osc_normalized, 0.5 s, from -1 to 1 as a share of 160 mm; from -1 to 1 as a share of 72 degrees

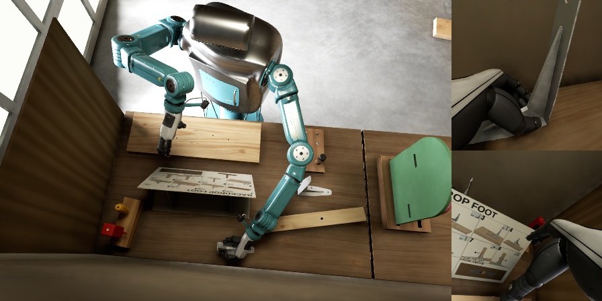R 517 33 341, 0 0 -100, 100 0 0, 96, tips 15 -12 123, 21 106 124, 4 106 125. L 738 357 27, 31 -62 -72, -90 -44 0, 31, tips 15 -24 125, 21 -70 125, 4 -70 125. Base. Camera 764 364 1294, -29 -16 -94, -49 87 1

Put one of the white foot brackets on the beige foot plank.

[0.000, 0.000, 0.000, 0.000, 0.000, 0.000, -1.00, 0.000, 0.000, 0.000, 0.000, 0.000, 0.000, 0.000, 0.000, 0.000, 0.002, 0.002, -0.002, 0.000, 0.000, 0.000, 0.55, 0.000, -0.033, 0.000, 0.000, 0.030, 0.000, 0.000, 0.026, 0.001, 0.000, 0.000, 0.000]
